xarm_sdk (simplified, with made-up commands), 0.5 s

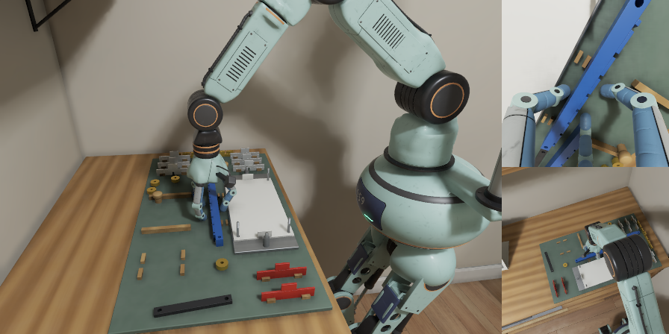R 516 16 885, 0 0 -100, 100 2 0, 49, tips 0 -33 147, 28 16 147, -28 17 147. Base. Camera 524 690 1353, -14 -87 -47, -99 15 2
arm.set_servo_cartesian([516.2, 15.7, 885.4, 180.0, -0.1, 91.2])
arm.set_gripper_position(295)
arm.move_thumb(0.0, -32.7, 146.6)
arm.move_index(28.5, 16.2, 146.7)
arm.move_middle(-28.0, 16.6, 146.6)
base.move(0.0, 0.0, 0.0)

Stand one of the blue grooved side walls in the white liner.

arm.set_servo_cartesian([516.2, 15.7, 884.9, 180.0, -0.2, 91.2])
arm.set_gripper_position(215)
arm.move_thumb(0.0, -29.6, 146.3)
arm.move_index(20.7, 11.6, 146.7)
arm.move_middle(-20.9, 11.9, 146.6)
